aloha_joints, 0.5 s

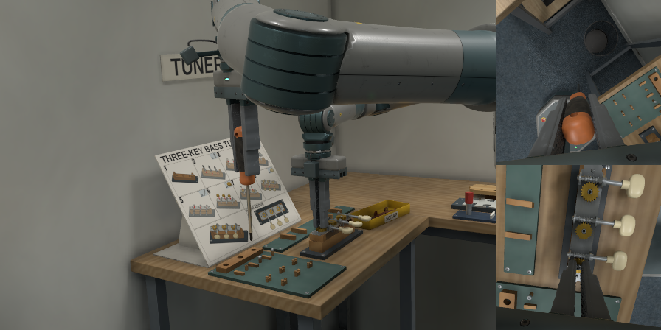R joints 78 25 -92 110 -103 88 4, 524 -56 77, 0 0 -100, -99 14 0, 8. L joints 97 63 -79 118 101 -103 111, 503 350 300, -1 0 -100, 80 -59 0, 33. Torso joints 788. Base. Camera 66 1153 475, 47 -86 -19, -88 -46 -6
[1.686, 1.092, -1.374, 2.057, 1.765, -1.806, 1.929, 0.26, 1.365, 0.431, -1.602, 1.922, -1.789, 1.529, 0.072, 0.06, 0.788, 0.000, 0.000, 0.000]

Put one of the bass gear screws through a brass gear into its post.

[1.686, 1.092, -1.374, 2.056, 1.765, -1.806, 1.929, 0.18, 1.365, 0.430, -1.604, 1.920, -1.789, 1.528, 0.063, 0.18, 0.788, 0.000, 0.000, 0.000]
